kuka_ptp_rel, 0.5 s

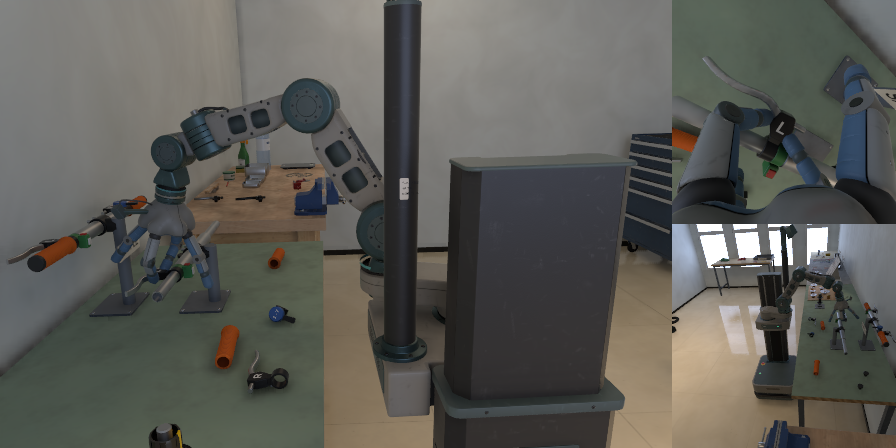R joints -71 -8 24 90 3 53 89, 219 625 138, 7 23 -97, 98 -22 2, 23, tips 0 -32 156, 105 0 153, 0 11 150, -104 0 153. Torso joints 588. Base. Camera -796 296 496, 97 -4 -26, -5 -100 -2

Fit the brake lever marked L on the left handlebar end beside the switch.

PTP_REL {A1 0.14, A2 -0.21, A3 -1.15, A4 1.85, A5 -0.45, A6 -1.89, A7 0.33}
GRIP(8.8)
SET_thumb({thumb_x 0.0, thumb_y -6.2, thumb_z 6.3})
SET_index({index_x -5.6, index_y 0.0, index_z 2.0})
SET_middle({middle_x 0.0, middle_y 0.0, middle_z -1.2})
SET_ring({ring_x 5.7, ring_y 0.0, ring_z 2.0})
SET_base({forward 0.2, left 0.0, turn_left -0.05})
